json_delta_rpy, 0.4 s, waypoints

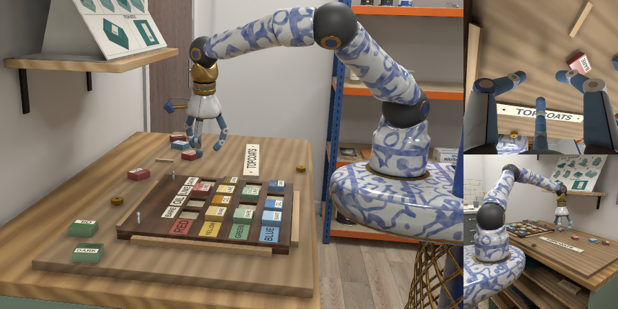R 567 37 76, 2 -13 -99, -8 -99 13, 54, tips 0 -35 146, 31 18 146, -29 17 146. Base. Camera 334 1241 418, 12 -95 -28, -99 -14 3

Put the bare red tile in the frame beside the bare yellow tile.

{"arm": {"position": {"x": 51.9, "y": -75.5, "z": -2.8}, "rotation": {"roll": 8.9, "pitch": -1.1, "yaw": -21.9}, "index": {"index_x": 0.2, "index_y": -0.3, "index_z": -0.1}, "middle": {"middle_x": 0.6, "middle_y": -0.4, "middle_z": -0.1}}}
